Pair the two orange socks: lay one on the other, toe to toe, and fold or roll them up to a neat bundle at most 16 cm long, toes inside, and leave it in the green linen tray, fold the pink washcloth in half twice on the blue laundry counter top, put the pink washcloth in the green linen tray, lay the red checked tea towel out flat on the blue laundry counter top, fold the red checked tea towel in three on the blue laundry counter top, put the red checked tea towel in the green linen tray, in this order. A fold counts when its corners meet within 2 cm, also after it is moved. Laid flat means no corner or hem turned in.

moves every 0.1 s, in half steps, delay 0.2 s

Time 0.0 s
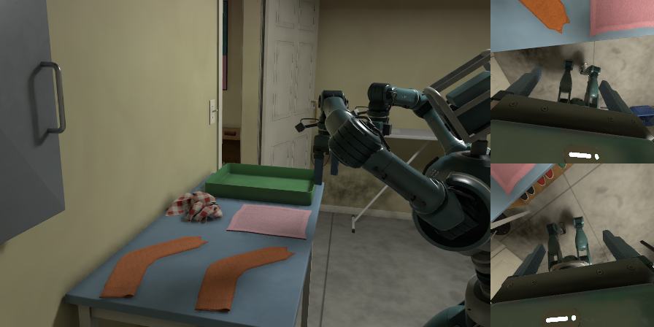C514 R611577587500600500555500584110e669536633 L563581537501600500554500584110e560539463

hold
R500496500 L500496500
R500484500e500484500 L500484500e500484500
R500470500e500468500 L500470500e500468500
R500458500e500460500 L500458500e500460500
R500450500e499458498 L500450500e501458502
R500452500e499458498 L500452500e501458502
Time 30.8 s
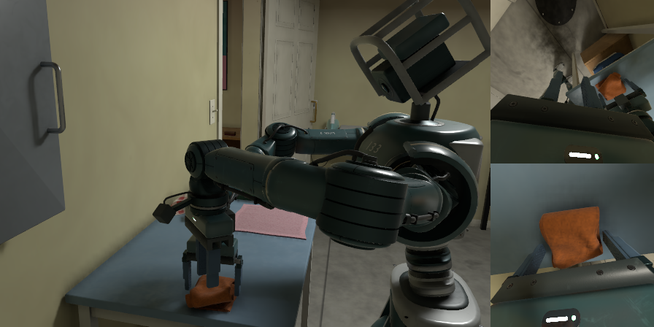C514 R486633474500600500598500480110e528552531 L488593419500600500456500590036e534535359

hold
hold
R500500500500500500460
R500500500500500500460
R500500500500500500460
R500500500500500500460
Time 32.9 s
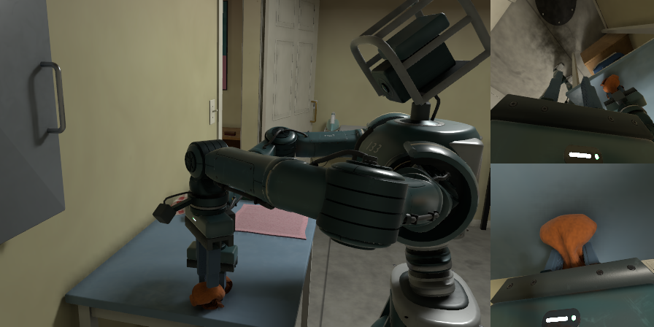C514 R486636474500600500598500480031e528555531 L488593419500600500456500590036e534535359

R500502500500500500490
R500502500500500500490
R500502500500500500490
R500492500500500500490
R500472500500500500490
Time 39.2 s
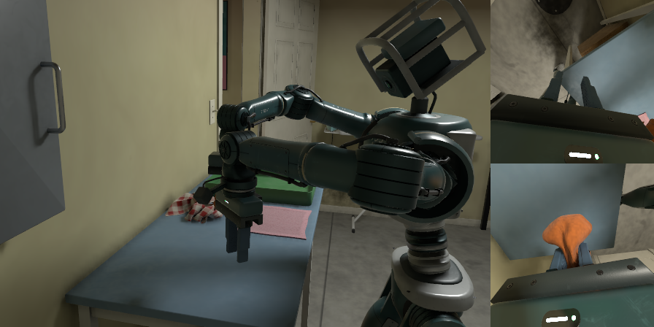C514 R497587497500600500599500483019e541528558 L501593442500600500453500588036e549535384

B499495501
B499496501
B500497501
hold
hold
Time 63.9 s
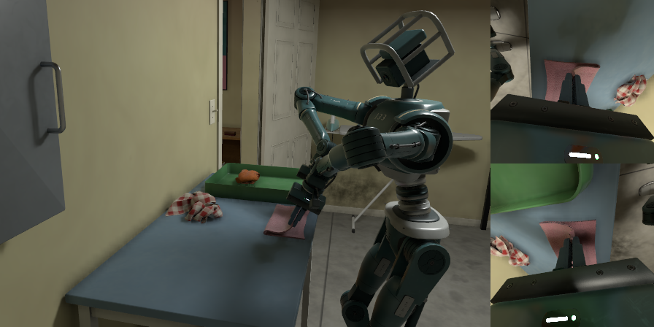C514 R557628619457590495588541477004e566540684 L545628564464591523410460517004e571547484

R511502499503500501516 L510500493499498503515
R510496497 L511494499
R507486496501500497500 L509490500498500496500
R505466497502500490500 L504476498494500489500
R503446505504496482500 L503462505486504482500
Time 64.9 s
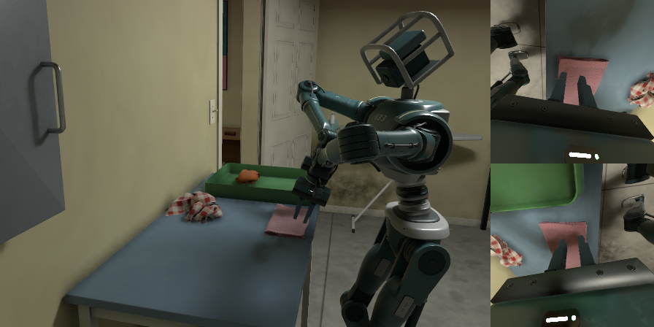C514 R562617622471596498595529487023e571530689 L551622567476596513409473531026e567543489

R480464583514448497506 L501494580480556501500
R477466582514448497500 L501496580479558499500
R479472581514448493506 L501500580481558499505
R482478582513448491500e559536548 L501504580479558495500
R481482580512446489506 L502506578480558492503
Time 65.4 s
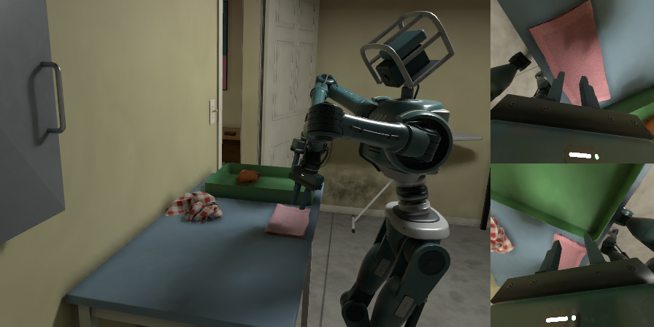C514 R557605644477597497591522535044e593526712 L551620588480598504440484578030e554536518

R482488582510448486500 L504510577480556488500
R482490577508448485506 L501514576481556485503
R483494575506450486500 L502516573482554482500
R484494569506454486503 L503514566485550483500
R488496554503464489500 L502510551489540488500
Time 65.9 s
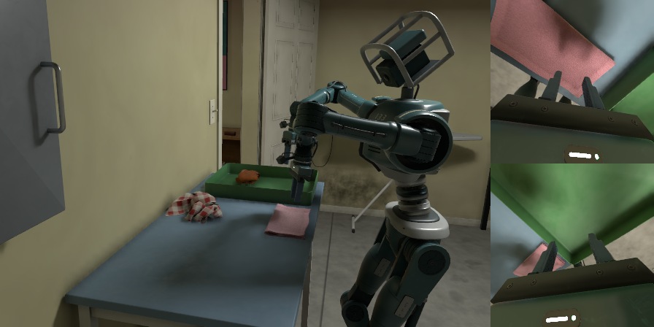C514 R552601666491600498565507576062e607534722 L552622610490599494489505599041e550539544

R491496534503476494500 L501506533494526492500
R497498515503488496500 L501502515496512497500
hold
hold
hold
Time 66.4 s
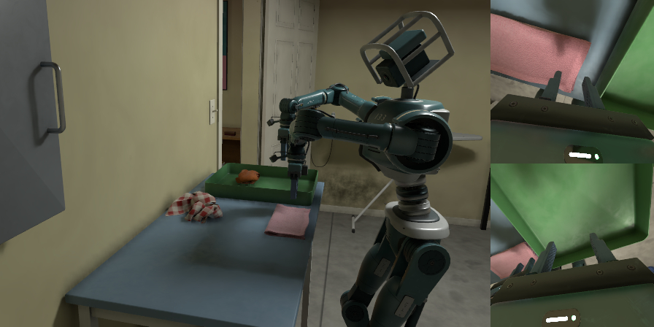C514 R549600679500600500540500591065e609536723 L552624623497599486522514597041e552545559

hold
hold
L497500499
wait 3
L498516501
L496532502
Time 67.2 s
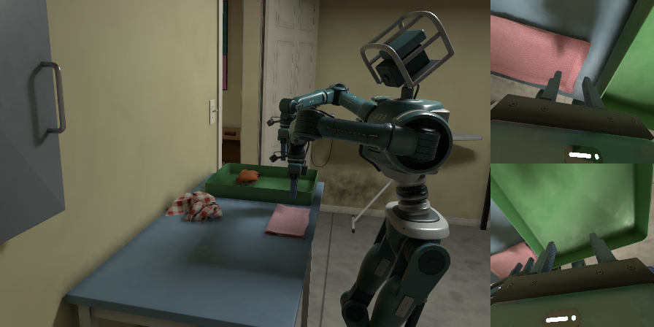C514 R549600679500600500540500591065e609536723 L552624622497599486522514597041e552545559

L496540502
L496542502
L497538504
L499534503500500500493
L496520497
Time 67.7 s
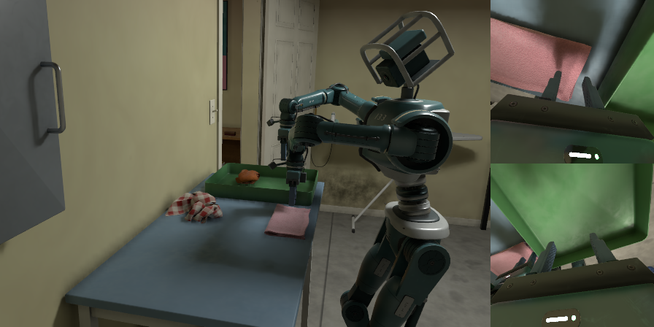C514 R549600679500600500540500591065e609536723 L551632623497599486522514597041e552550561

L496508493502500499486
L496506488
L498506492500500500490
L499508489
L500508491500500500491
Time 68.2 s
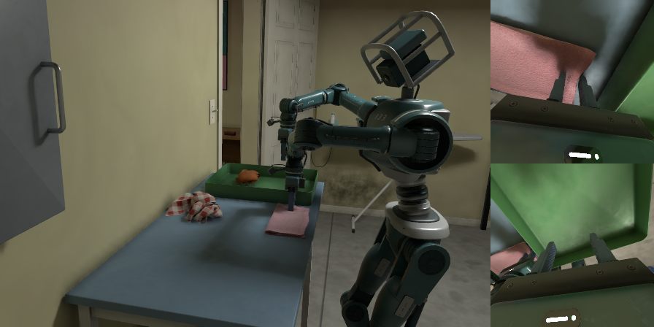C514 R549600679500600500540500591065e609536723 L550637622497599487522513597025e552552560

L499508489
L500510491
L499510489
L498512488
L499512489
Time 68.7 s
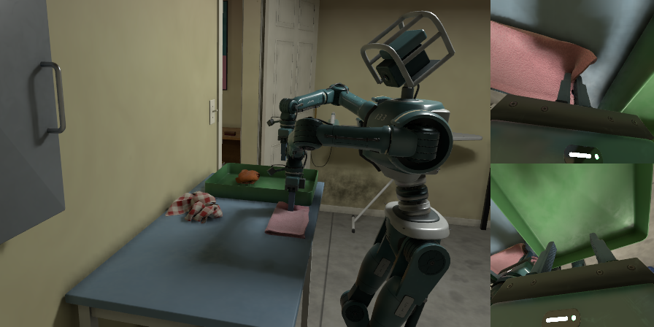C514 R549600679500600500540500591065e609536723 L550636620497599487521514597008e552552559

L500508491
L497496486502500499500
L495478478505500497500
L495456473510500497500
L494442471510500497495
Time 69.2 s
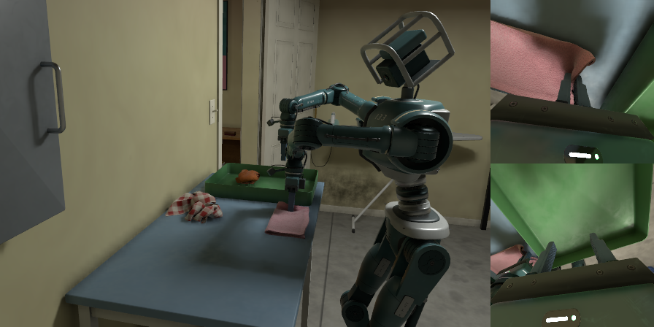C514 R549600679500600500540500591065e609536723 L550636618497599488522513597007e551551556

L494448476508500498500
L495464482506500499500e499474464
L498480492504500498500e501484484
Re502494499 Le500494496
L500500500
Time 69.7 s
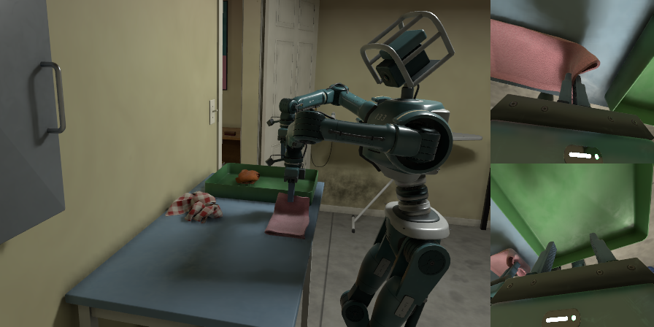C514 R549600679500600500540500591065e609536723 L548624612499600496522504598005e550543543

hold
hold
hold
hold
hold
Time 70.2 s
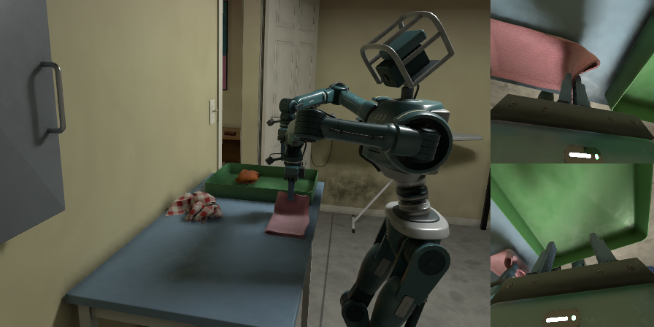C514 R549600679500600500540500591065e609535723 L548623612499600496522504598005e550543543

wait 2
R500504478498498501500 L498488483508500498500
R499508451496496502500 L492474463516500496500
R500510423496494502500 L486464442522500495500
R501512407494492501500e448478469 L483460432526500493500
R502514400494490501500 L483470432528500492500
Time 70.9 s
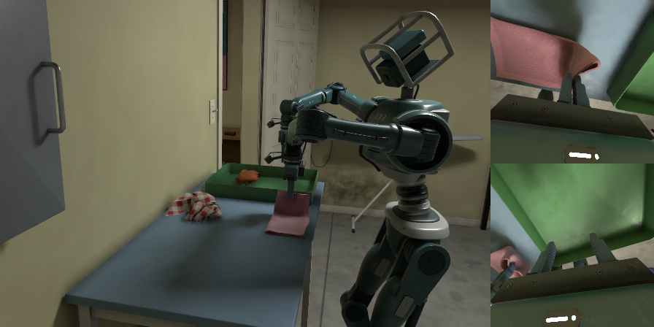C514 R549601672499600498539502592065e606534722 L547619606501600504522496598005e550542535

R499512399494490501500 L485486438526500493500
R499514399492492502500 L487506446526500493500
R499514399492492502500e438488447 L488518452524500494500
R501512402495490503500 L489526454522500495500
R500512410495492503500 L490532455522500495500
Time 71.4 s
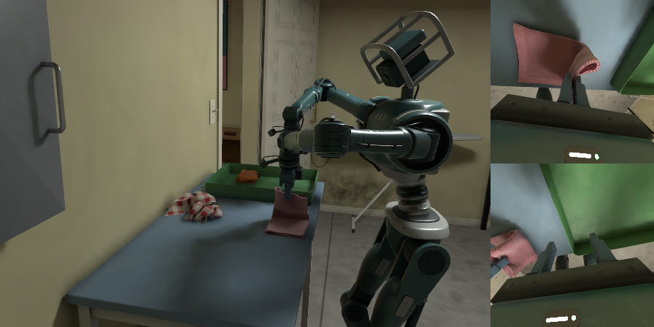C514 R549605644498600492530508595065e590530711 L543615589507595529520470593004e557545504

R499512420494494501500 L490538460519500497500
R499510428494494501500 L490542463516500496500
R500508439495494503500e470496455 L492540468514500497500
R500506453496496502500 L495534473511500499500
R500502475498498501500 L496520484506500499500e509506491
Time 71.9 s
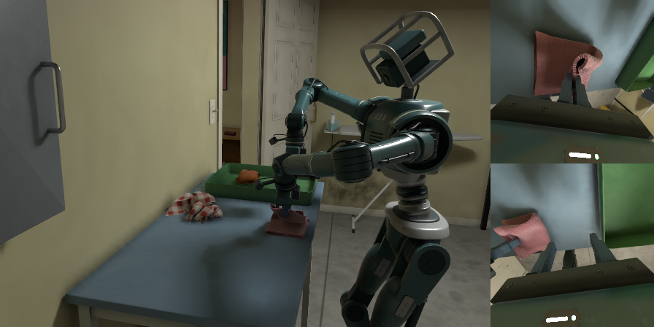C514 R549608621497599488523513596065e575529695 L540625578510588546519453586004e567556489

R501502493 Le500496500
L501500502
hold
hold
L500500500
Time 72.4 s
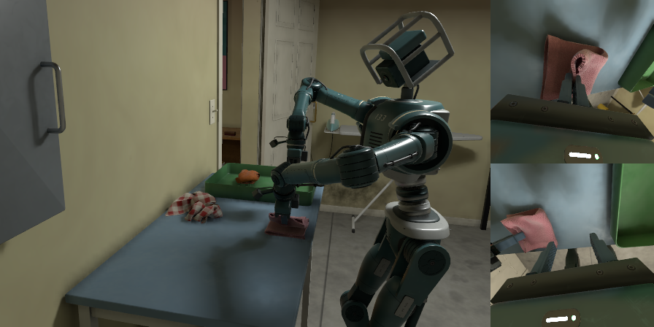C514 R549609616497599486522514597065e572529690 L540628575511587549519450585004e569558486

L500500496
L501504484
L501510477
L501518481
L499516489500500500510
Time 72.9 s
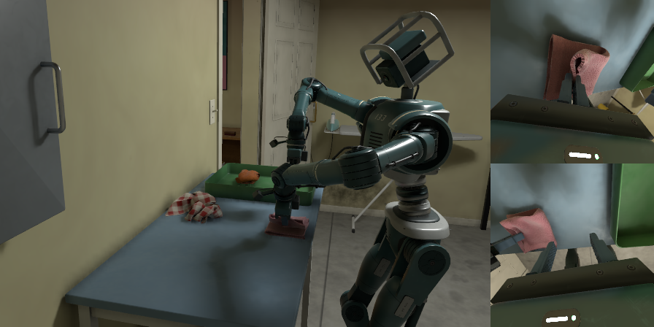C514 R549609616497599486522514597065e572529690 L540629573511587549519450585004e570558485

L498504492500500500509
L499494489500500500518
L498490488
R498500492 L497484486
R493504479502500499500 L495470482
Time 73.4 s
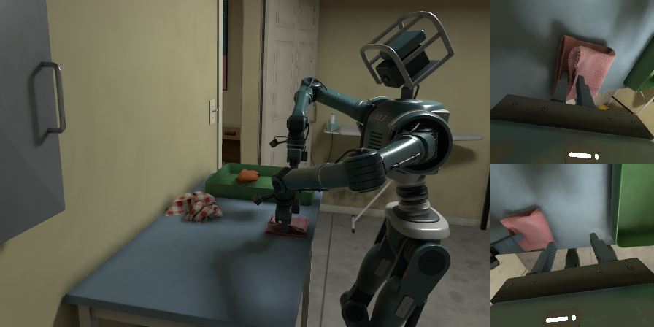C514 R549609616497599487522514597065e572529690 L540631569511587549519450585021e572559483

R490510460504500500504 L493452474
R488514443506500499500 L492436463497500499500
R485516433506500499506 L489430449491500500500
R484520431506500499500 L485432438484500504500
R483524432508500498500 L484438430479500504500
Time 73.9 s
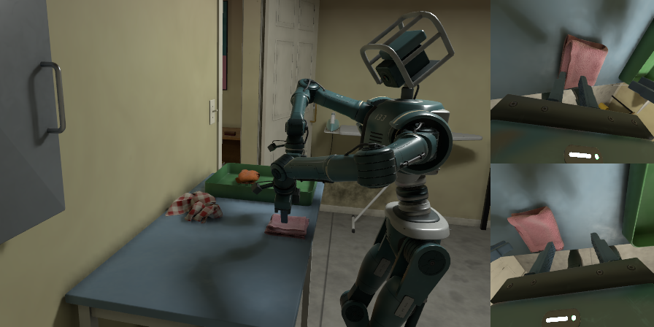C514 R547611605498599490522510597071e567530681 L538618561510587547519451585026e577555478

R483524432506500499500e479516416 L483444423475500504500e518466486
R485524433506500499504 L482448422475500504500
R485522438506500499500 L483448425476500506500
R486520444504500500500 L486454435478500505500
R489516456504500500500 L488466450483500502500
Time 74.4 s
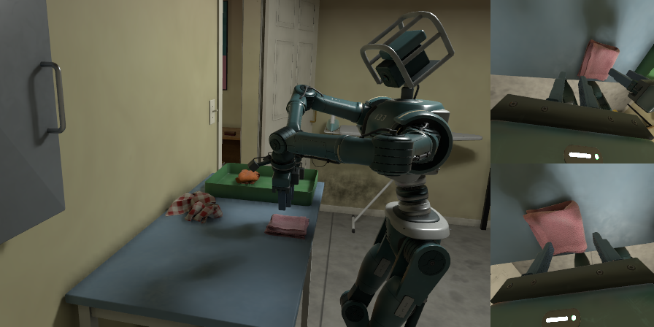C514 R543617587500600497522503597075e560534658 L533602541506596528520471593026e583547474

R492510472 L492478468488500502500
R498504488 L497490486
hold
hold
hold
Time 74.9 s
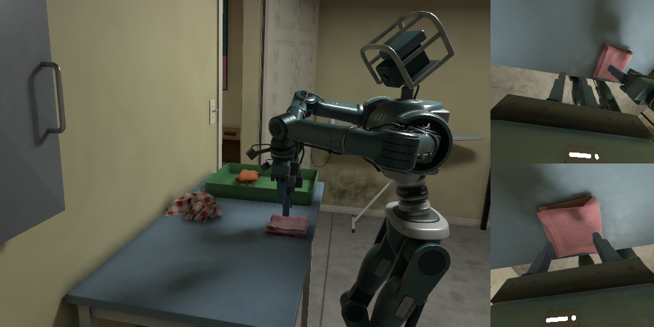C514 R541620578500600500522500597075e559539646 L531595531504598517521483596026e586544473

R500518504500498500500
R503538510
R503550510500498500500
R501554506500498500500
R501550502
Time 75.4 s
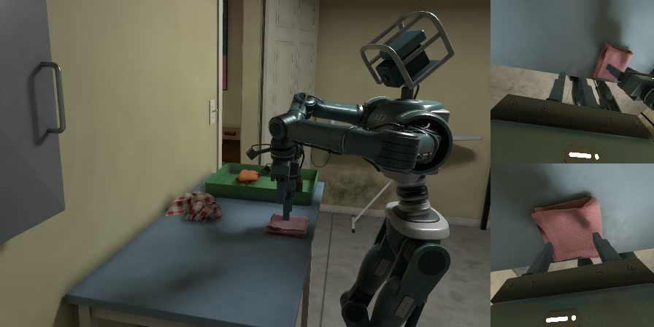C514 R541626579500600500521500598075e559541646 L531595531504598517521483596026e586544473

R501538502
R500522500
R501514502500500500490
R501514502500500500490
R501514502500500500490
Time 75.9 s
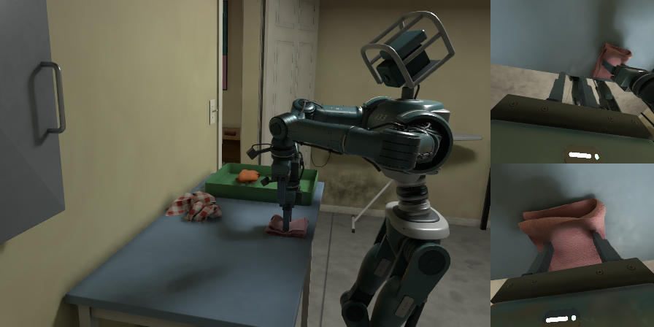C514 R541634580500600500521500598073e558547645 L532595532504598517521483596026e586544473

R501514502500500500490
R501514502501500497490
R501514502501498497490
R501514502500498500490
R502514504500500500490
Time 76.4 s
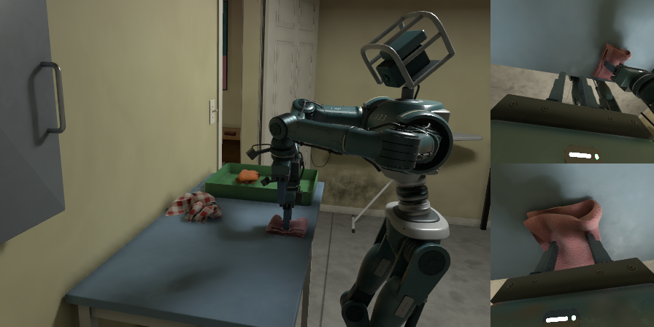C514 R541634580500600500521500598052e558547645 L531595531504598517521483596026e586544473

R500514504502500499490
R500514504501500497490
R499514503501500497490
R502514504500500500490
R502514504500500500490
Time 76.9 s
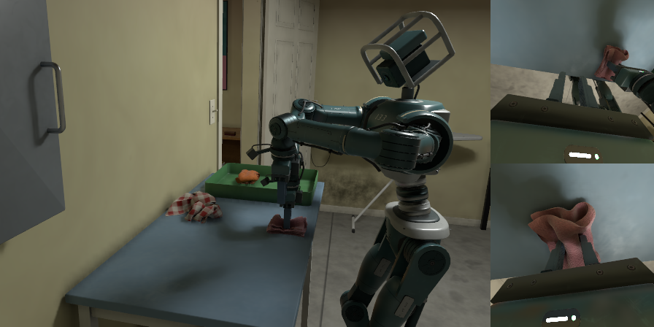C514 R541634580500600500520500598030e558547645 L531595531504598517521483596026e586544473

R500514504502500499490
R499514503502500499490
R501516502502500499490
R500512504502500499491
R498498510502500499492
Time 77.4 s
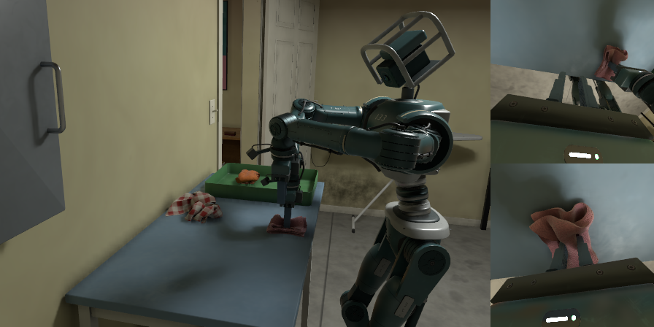C514 R541634580499600499520501598017e558547646 L531595531504598517521483596026e586544473

R497480515502502499491e501480511
R492454520502502499492e504462521
R490432523500500500500
R490424523
R491428523
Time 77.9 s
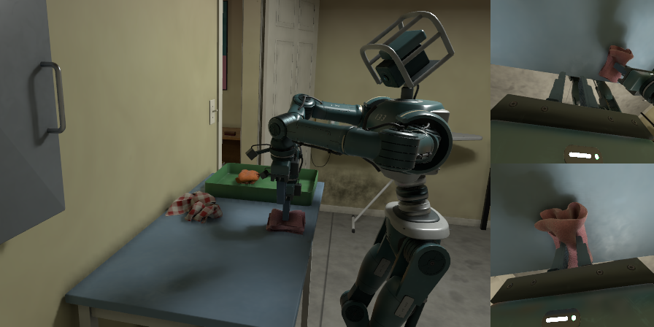C514 R540626583499600500521500598016e559542648 L531595531504598517521483596026e586544473

R493442517
R493460513
R497480506
hold
R500500500
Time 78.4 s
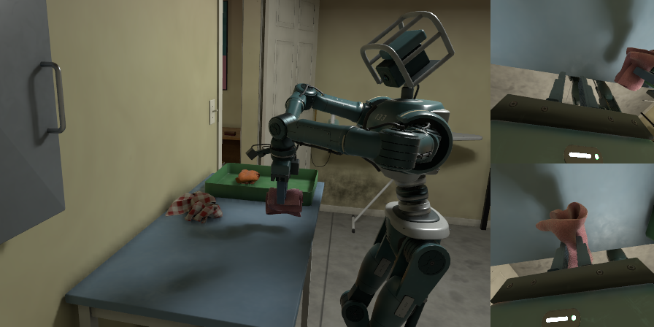C514 R538611588499600500520501598016e560533656 L531595531504598517521483596026e586544473

hold
hold
R491500523
R481498546
R471494569501502502500
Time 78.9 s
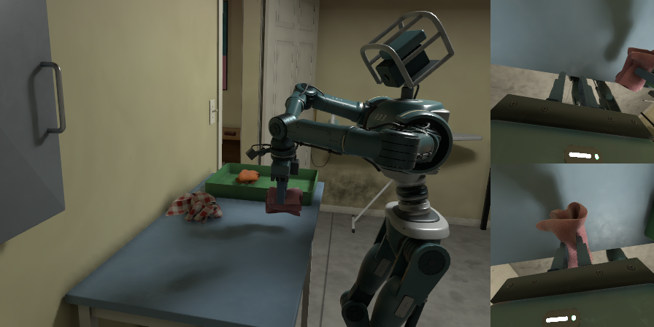C514 R538611588500600500520500598016e561533656 L531595531504598517521483596026e586544473

R463494585502502504500e513488559
R459494594502502504500
R459492594502502504500
R460496596502502504500
R460498596502502504500
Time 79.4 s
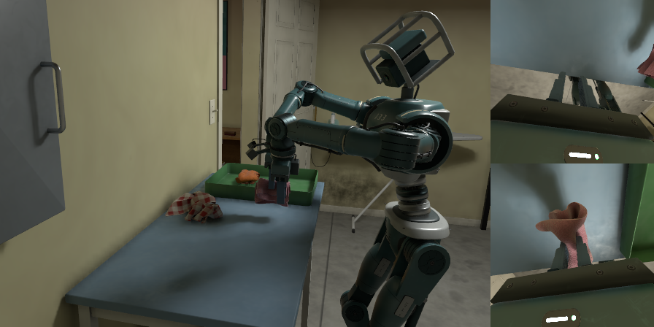C514 R528609610497600500521500598016e563531671 L531595531504598517521483596026e586544473

R458500596502502504500
R457502595502502504500
R459504594502502504500e519508540
R459506594e519508535
R459506594502502504500e518512534
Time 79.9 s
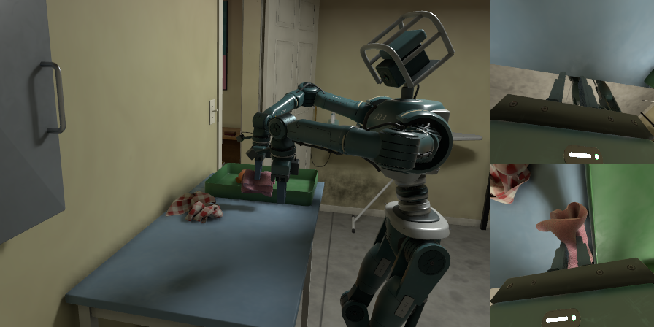C514 R517609637494600501522500597016e569534687 L531595531504598517521483596026e586544473

R460506596502502504500e516514530
R457506595502502504500e516514526
R459508594502502504500e507520519
R461520586502502504500e504520512
R466532574502502504500
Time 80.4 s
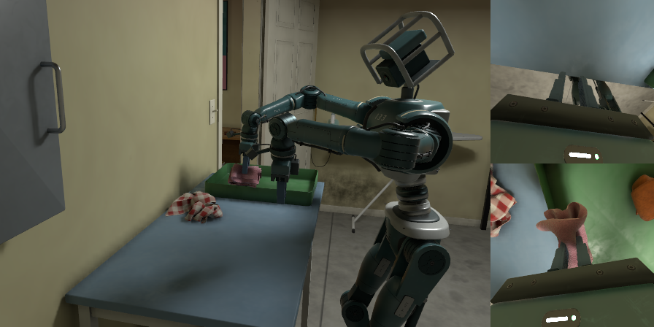C514 R505611663492600502523500597016e573537696 L531595531504598517521483596026e586544473

R477548551
R487560527
R494562510
R499558503
R500554500
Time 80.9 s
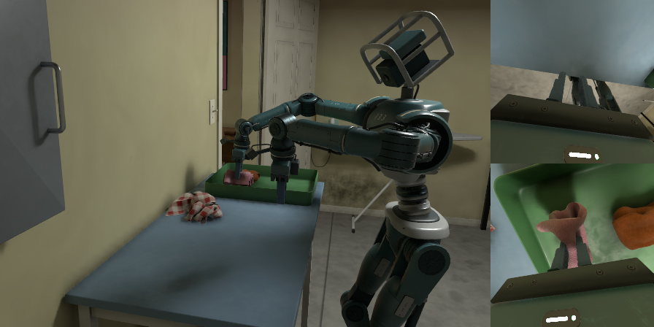C514 R499623678490600502524500597016e573545698 L531595531504598517521483596026e586544473

R500546500501500502540
R502528499500500500540
R504520498499502498540
R504516498499500498540
R504516498501500497538
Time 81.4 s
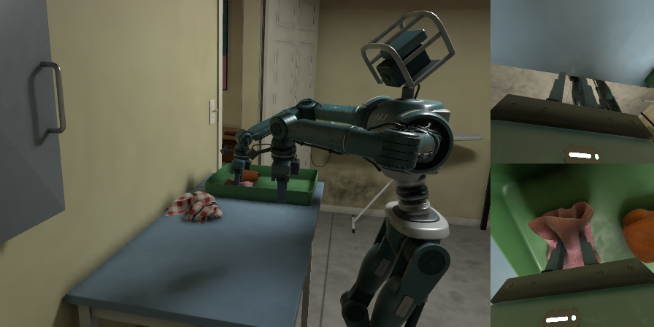C514 R498632678489599502524500597034e572551696 L532595531504598517521483596026e586544473

hold
hold
hold
hold
hold
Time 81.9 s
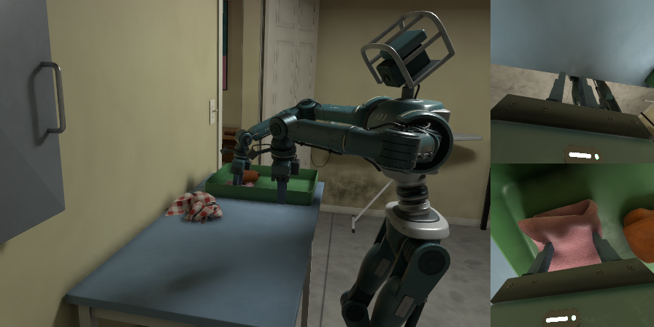C514 R498632678489599502524501597075e572551696 L531595531504598517521483596026e586544473

R504512498
R504492498
R504468498501500497496
R504438498
R507412496500500500490
R514404497500500500490e519446515
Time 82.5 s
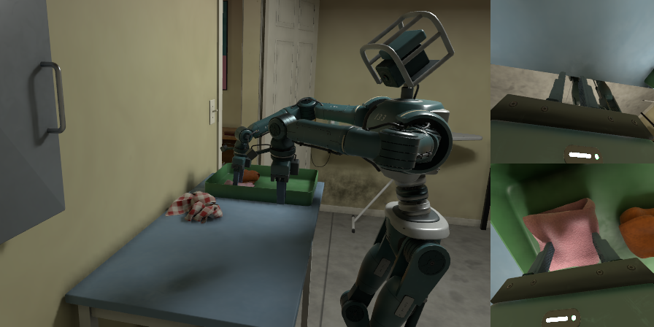C514 R499628678490599502524500597072e572550697 L531595531504598517521483596026e586544473

R521412496500500500492
R521430496
R514452497
R506476499
R502492499
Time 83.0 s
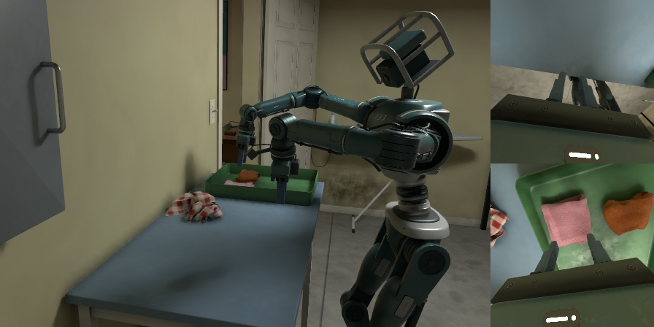C514 R503605677489599502524501597055e578537702 L531595531504598517521483596026e586544473

hold
hold
R512514494503500510497
R528530485508500523494
R547542478511500535500
R557550470511500542497
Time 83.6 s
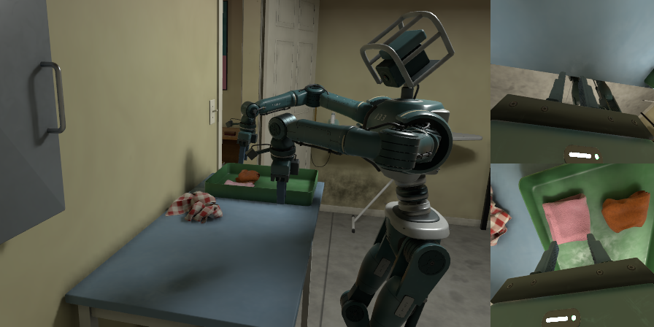C514 R504604676487599503524500597054e580536704 L531595531504598517521483596026e586544473

R561556466510498545500e541520540
R560554464509498543500e526536529
R548544471507500535500e512546519
R532530479505500527500e506548512
R515514490503500514500e503530505
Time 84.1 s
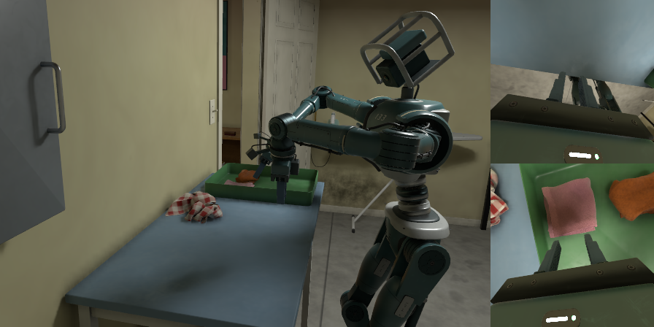C514 R519618669451586513524499597046e590540714 L531595531504598517521483596026e586544473

R504504498500500504497
R500498500500500500497
hold
hold
hold
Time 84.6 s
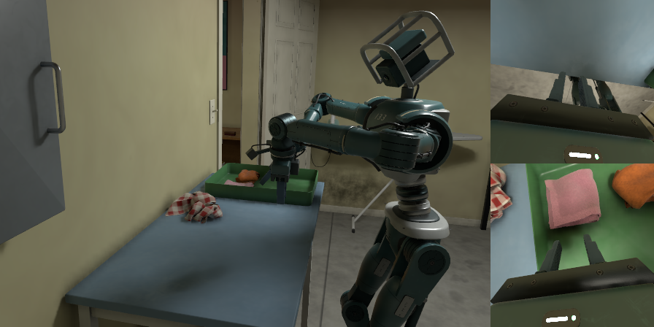C514 R524622666440579515524500597043e591546716 L531595531504598517521483596026e586544473

R480502513498500488506
R457502525493500474514
R435502536490502463500e477494483
R426502543489502454509e458504468
R431506541488500455500
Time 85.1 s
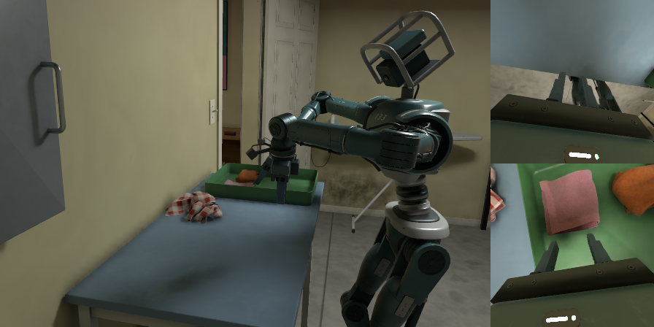C514 R517622670452587513524500597057e590544715 L531595531504598517521483596026e586544473

R437508535489500461500
R448516530492502468500
R466534518494500480500
R485548510497500490500
R494548505
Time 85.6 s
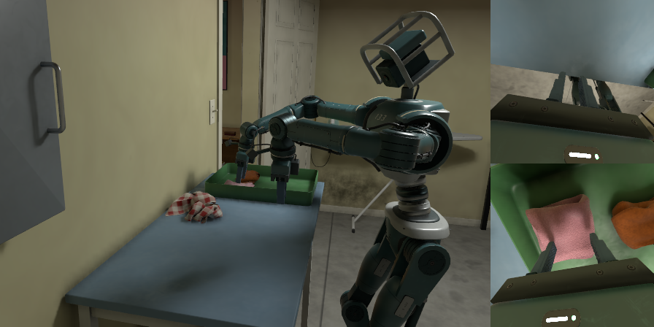C514 R501625679487599503525500597065e576548703 L531595531504598517521483596026e586544473

R499538503500500500490
R501522502501500502490
R503518505502500499490
R504518507504500498490
R504518507504502498490
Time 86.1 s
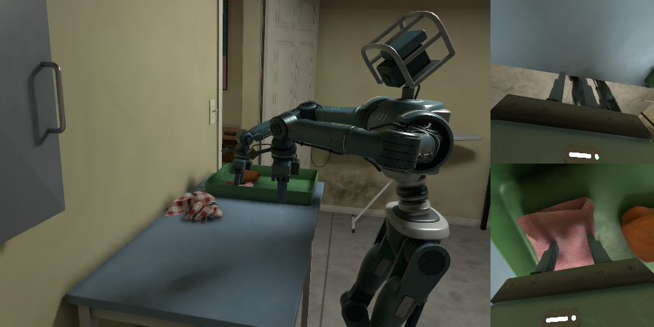C514 R499633679489599501525502597055e573554699 L532595531504598517521483596026e586544473

R504518507504502498490
R504518507504500498490
R504518507503500496490
R504518507503500496490
R505518506504500498490
